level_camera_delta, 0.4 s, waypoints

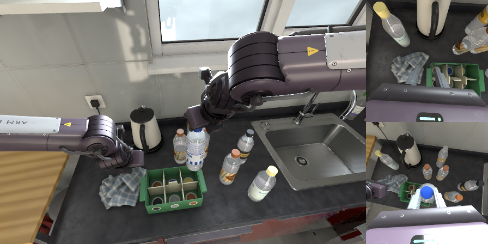R 46 349 349, -19 87 46, 92 0 39, 31. L -188 535 339, -4 89 45, 100 0 8, 39. Base. Head 0 44. Camera 1531, 0 69 72, 100 0 0

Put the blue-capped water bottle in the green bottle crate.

R410561504501481501470 L394455509496503500509 E500500
